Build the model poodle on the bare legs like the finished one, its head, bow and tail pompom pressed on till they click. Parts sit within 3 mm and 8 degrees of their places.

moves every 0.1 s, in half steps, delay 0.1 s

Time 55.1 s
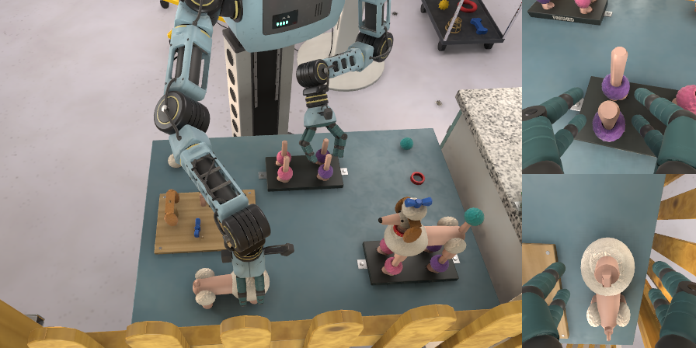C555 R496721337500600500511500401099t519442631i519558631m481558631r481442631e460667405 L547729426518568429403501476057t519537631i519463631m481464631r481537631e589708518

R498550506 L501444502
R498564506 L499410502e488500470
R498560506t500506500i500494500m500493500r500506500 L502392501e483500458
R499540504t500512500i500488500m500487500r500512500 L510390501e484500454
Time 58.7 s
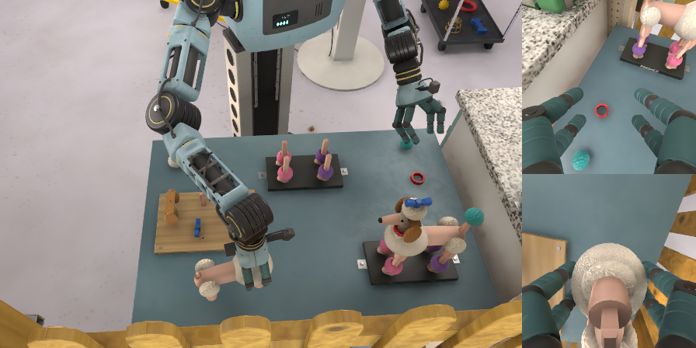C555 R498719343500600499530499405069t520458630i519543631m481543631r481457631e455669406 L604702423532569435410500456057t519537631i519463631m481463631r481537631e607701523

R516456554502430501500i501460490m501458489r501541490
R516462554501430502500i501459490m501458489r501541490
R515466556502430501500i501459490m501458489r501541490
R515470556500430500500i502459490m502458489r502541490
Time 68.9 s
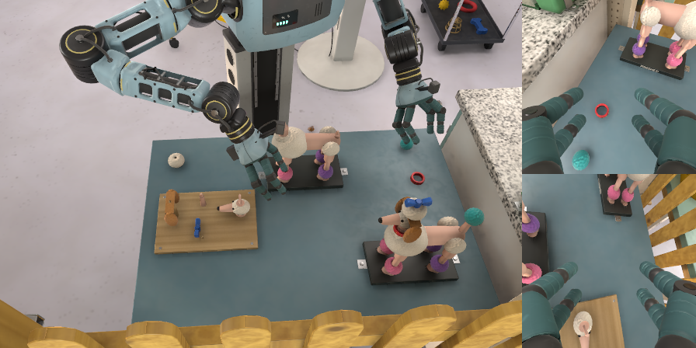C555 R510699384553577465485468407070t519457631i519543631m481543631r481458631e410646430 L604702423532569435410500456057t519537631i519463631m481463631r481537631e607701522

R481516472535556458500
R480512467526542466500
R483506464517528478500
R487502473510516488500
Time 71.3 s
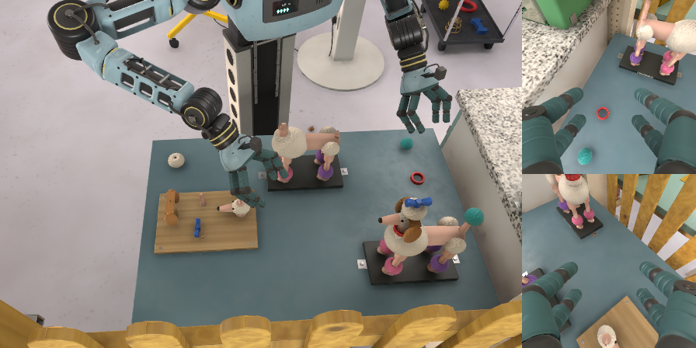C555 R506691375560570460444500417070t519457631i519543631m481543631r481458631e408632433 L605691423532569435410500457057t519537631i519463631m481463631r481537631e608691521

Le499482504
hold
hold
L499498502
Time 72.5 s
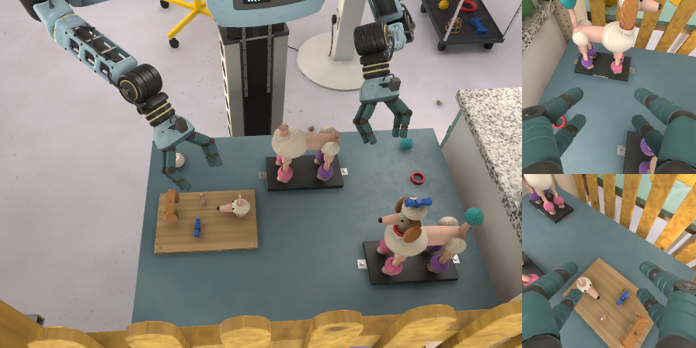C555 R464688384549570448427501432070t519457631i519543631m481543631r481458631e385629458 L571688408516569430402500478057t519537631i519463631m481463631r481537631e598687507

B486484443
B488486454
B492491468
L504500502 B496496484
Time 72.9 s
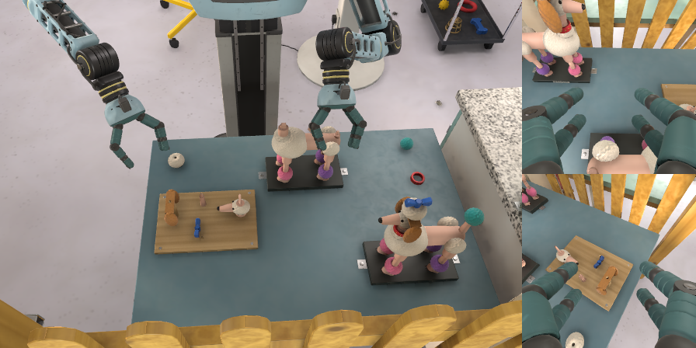C555 R437688395541569441417501444070t519457631i519543631m481543631r481458631e369629484 L547688403506569428400500493057t519537631i519463631m481463631r481537631e587687494

hold
hold
hold
hold
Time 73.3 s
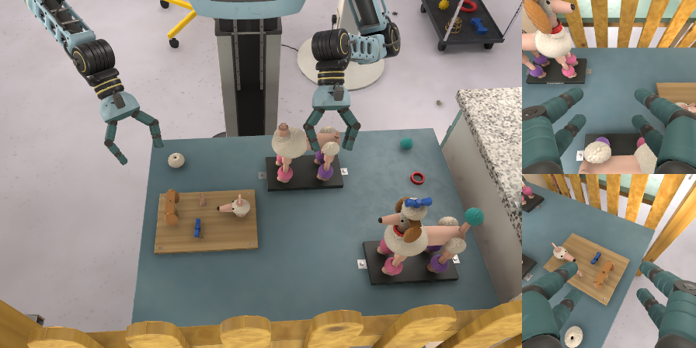C555 R434688397539570440416500446070t519457631i519543631m481543631r481458631e367629488 L543688402503569428400500495057t519537631i519463631m481463631r481537631e585687493

hold
hold
hold
hold
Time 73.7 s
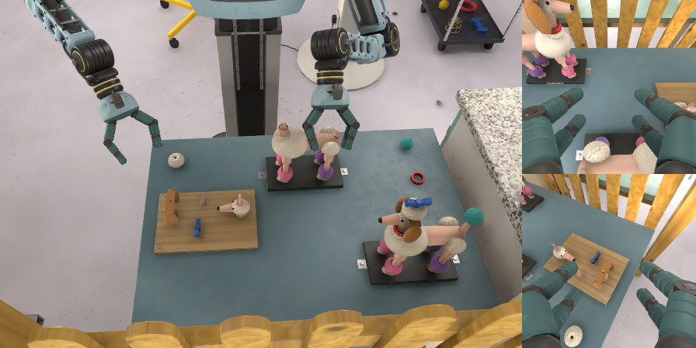C555 R433688398539570440416500446070t519457631i519543631m481543631r481458631e367629489 L543688403503569428400500496057t519537631i519463631m481463631r481537631e585687493

L520508501t500498500i500503500m500503500r500497500
L539518503500496500500t500492499i500512499m500512499r500488499
L557526505500492500500t500496500i500507500m500507500r500493500
L569532507500488500500t500501500i500499500m500499500r500501500
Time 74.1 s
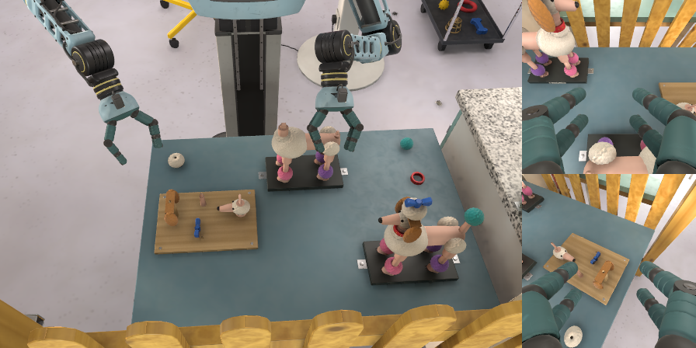C555 R433688397539570440416501446070t519457631i519543631m481543631r481458631e367629489 L546690402504569428400500495048t519532630i519469631m481469631r481531631e586686495

L587536519500480500500e532484558
L603540531502470500500e531480569
L612542542502464500500e528476577
L615542549502464500500
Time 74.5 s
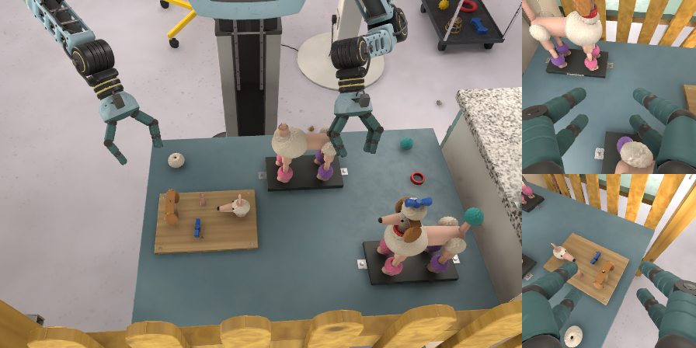C555 R433688397539570440416500446070t519457631i519543631m481543631r481458631e367629489 L561696405512570429402500482053t519535631i519466631m481466631r481534631e591684504

L616542557502464500500
L617540561502464500500
L614540568502464500500e499474587
L610540572502464500500e493474584
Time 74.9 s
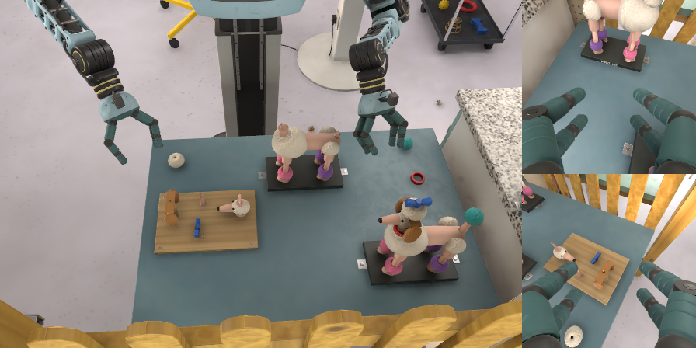C555 R433688398539570440416500446070t519457631i519543631m481543631r481458631e367629489 L578702413524570433406499466053t519535631i519465631m481466631r481535631e594680519

L607542579502464500500e485474583
L602544584502464500500e474474582
L596546588502466500500
L586550590504468499500
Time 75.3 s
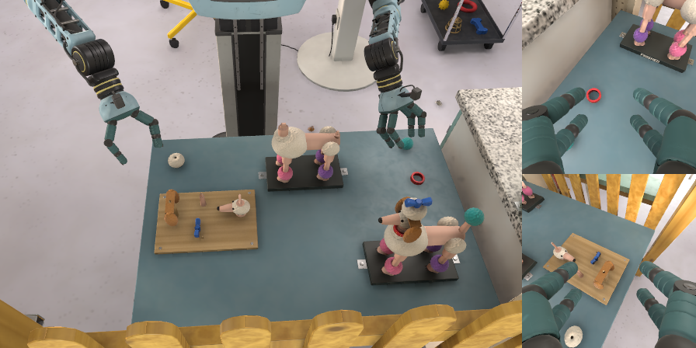C555 R433688397539570440416500446070t519457631i519543631m481543631r481458631e367629489 L598710427537571441416499446053t519535631i519465631m481465631r481535631e592675533

L570552588504474497500e436492567
L551554580502480498500e431498559
L534552560502486498500
L523550539
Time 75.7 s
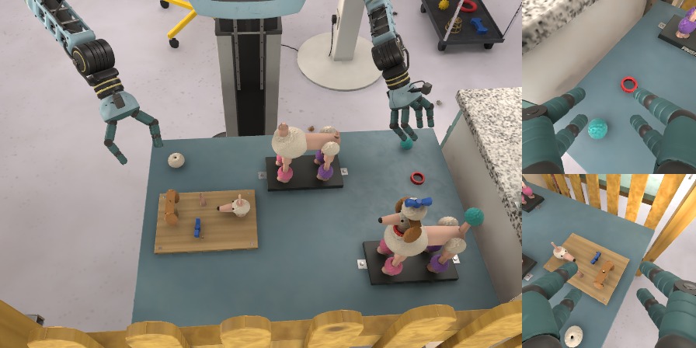C555 R433688398539570440416500446070t519457631i519543631m481543631r481458631e367629488 L609719440545572447424500435053t519535631i519465631m481465631r481535631e584672545

L513534521500496500500
L507520509
hold
L500502502
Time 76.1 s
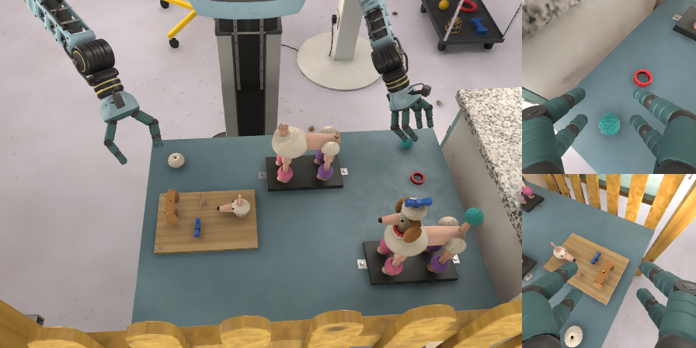C555 R433688398539570440416500446070t519457631i519543631m481543631r481458631e367629488 L612724444547572448426500433053t519535631i519465631m481465631r481535631e579673548

hold
hold
L498526500
L498552498e488518487
L498566498e486522484
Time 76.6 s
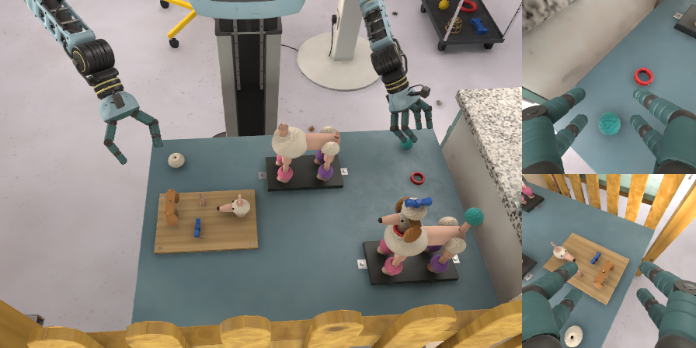C555 R433688398539570440416500446070t519457631i519543631m481543631r481458631e367629488 L612726444547572448426500433053t519535631i519465631m481465631r481535631e579673548

L498562500e486518486
L498542500500500500500e491512489
hold
hold
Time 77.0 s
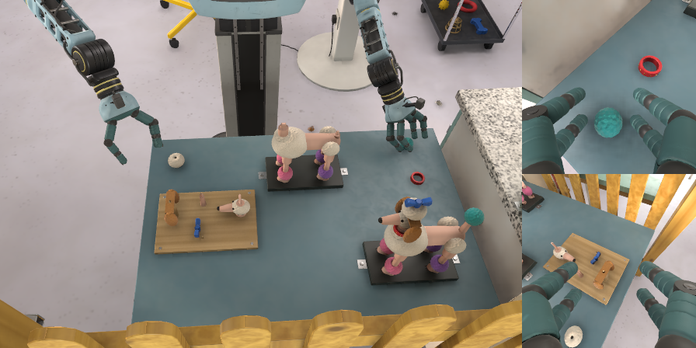C555 R433688397539570440416500446070t519457631i519543631m481543631r481458631e367629488 L611736444547572448426500433053t519535631i519465631m481465631r481535631e576676545

Lt500494500i500506500m500506500r500494500
Lt500488500i500512500m500512500r500488500
Lt500488500i500512500m500512500r500488500
Lt500496499i500507499m500507499r500493499
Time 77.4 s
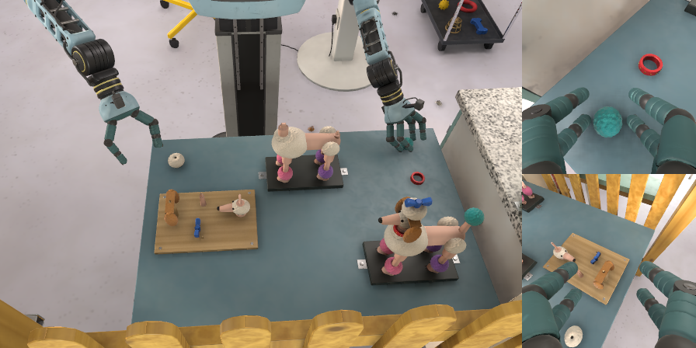C555 R433688398539570440416500446070t519457631i519543631m481543631r481458631e367629488 L611736444547572449426500433039t519527631i519472631m481472631r481528631e576676545

Lt500482494i500528490m500528489r500472489
Lt500469485i500544473m500546472r500454472
Lt500464478i500548461m500553458r500448458
Lt500482489i500527479m500548465r500453466
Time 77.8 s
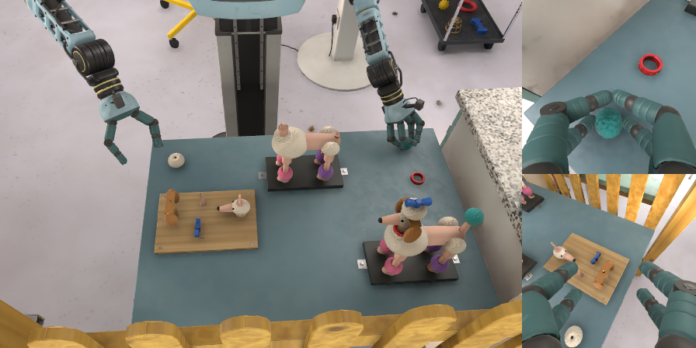C555 R433688398539570440416500446070t519457631i519543631m481543631r481458631e367629488 L611736444547572449426500433000t519509625i519496624m481478630r481522630e576676545

Lt500514507i500479510m500500501r500502502
Lt500515507i500478510m500498502
Lm500497502r500506504
Lr500504502
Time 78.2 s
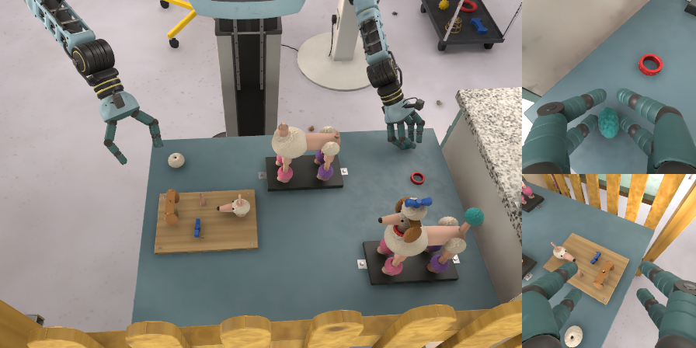C555 R433688398539570440416500446070t519457631i519543631m481543631r481458631e367629488 L611736444547572449426500433018t519519630i519485629m481479631r481520631e576676545

Lr500502501
Li500499500r500499500
Lt500499500r500499499
Lt500511500i500488500m500488499r500511499
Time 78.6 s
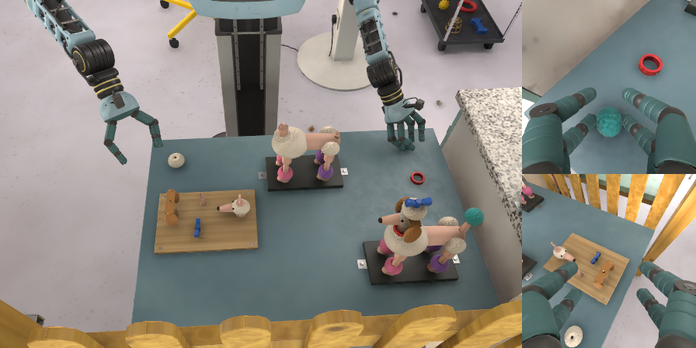C555 R433688398539570440416500446070t519457631i519543631m481543631r481458631e367629488 L611736444547572449426500433028t519523631i519478631m481478632r481523632e576676545

Lt500513500i500487500m500484499r500515499
Lm500486499
Lm500494500r500506500
Lm500499500r500501500
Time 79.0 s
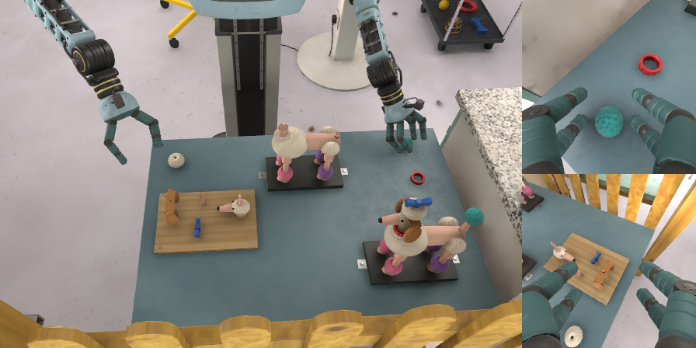C555 R433688398539570440416500446070t519457631i519543631m481543631r481458631e367629488 L611736444547572449426500433050t519534631i519468631m481465631r481534631e576676545

Lm500501500
L500492502
L502476502
L502462502
L502452502
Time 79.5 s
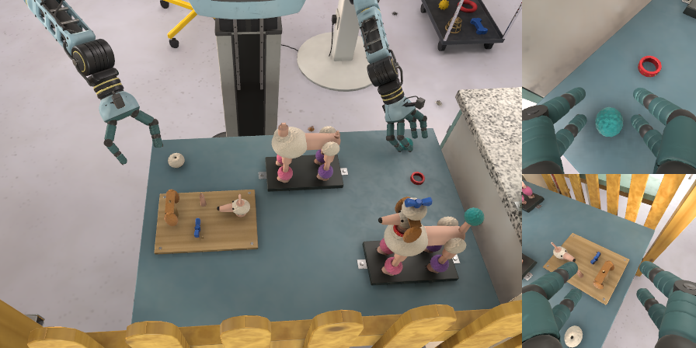C555 R433688397539570440416500446070t519457631i519543631m481543631r481458631e367629488 L611734444547572449426500433054t519535631i519465631m481464631r481536631e576676545

L502450502
L500452502e515486506
L500464502e513488504
L500478502
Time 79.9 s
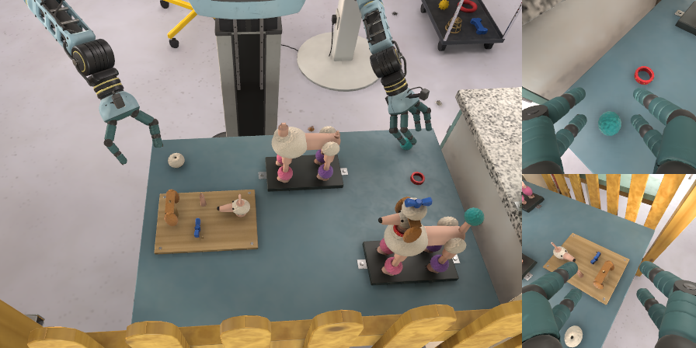C555 R433688398539570440416500446070t519457631i519543631m481543631r481458631e367629488 L611726444547572449426500433054t519535631i519465631m481464631r481536631e578674547

hold
hold
hold
hold
L500528500
